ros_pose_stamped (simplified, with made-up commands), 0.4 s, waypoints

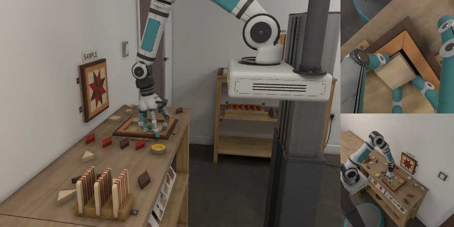R 453 -70 32, -21 0 -98, 98 -2 -21, 53, tips 0 -34 147, 94 -30 143, 20 28 147, -20 28 146, -93 -31 143. Base. Camera 185 1080 465, 17 -94 -30, -98 -18 0
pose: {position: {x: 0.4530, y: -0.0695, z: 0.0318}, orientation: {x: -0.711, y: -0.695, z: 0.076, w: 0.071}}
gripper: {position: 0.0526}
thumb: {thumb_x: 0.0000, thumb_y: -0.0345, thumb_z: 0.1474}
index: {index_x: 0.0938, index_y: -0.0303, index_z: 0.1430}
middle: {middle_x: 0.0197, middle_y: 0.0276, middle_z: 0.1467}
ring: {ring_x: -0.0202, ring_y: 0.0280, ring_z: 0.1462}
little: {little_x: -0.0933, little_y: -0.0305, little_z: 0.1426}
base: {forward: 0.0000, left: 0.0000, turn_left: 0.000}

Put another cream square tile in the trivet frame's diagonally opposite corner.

pose: {position: {x: 0.4530, y: -0.0695, z: 0.0320}, orientation: {x: -0.711, y: -0.695, z: 0.076, w: 0.071}}
gripper: {position: 0.0559}
thumb: {thumb_x: 0.0000, thumb_y: -0.0366, thumb_z: 0.1474}
index: {index_x: 0.0935, index_y: -0.0301, index_z: 0.1432}
middle: {middle_x: 0.0207, middle_y: 0.0290, middle_z: 0.1468}
ring: {ring_x: -0.0212, ring_y: 0.0293, ring_z: 0.1462}
little: {little_x: -0.0930, little_y: -0.0303, little_z: 0.1428}
base: {forward: -0.0001, left: -0.0001, turn_left: 0.000}
